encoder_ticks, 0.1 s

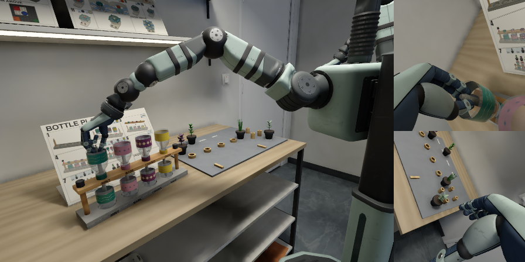R joints 169 -8 -46 121 -69 -34 -42, 388 -235 1133, 1 0 -100, 64 76 1, 81, tips 13 -10 103, 18 89 104, 3 90 105, -11 90 102. L joints 151 46 -81 72 -11 -17 24, 170 828 1013, -1 9 -100, 3 -100 -9, 4, tips 12 -30 104, 19 -48 106, 5 -46 106, -9 -34 56. Torso joints 711. Base. Camera -463 679 1218, 93 -24 -28, -27 -96 -5
3976,1952,1529,3425,1267,1663,1571,81,13,-10,103,18,89,104,3,90,105,-11,90,102,3765,2573,1129,2863,1924,1859,2322,4,12,-30,104,19,-48,106,5,-46,106,-9,-34,56,711,0,0,2048

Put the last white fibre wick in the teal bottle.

3976,1952,1529,3425,1267,1663,1571,81,13,-10,103,18,89,104,3,90,105,-11,90,102,3765,2573,1129,2862,1924,1858,2322,0,12,-31,104,19,-47,106,5,-45,106,-9,-34,55,711,0,0,2048
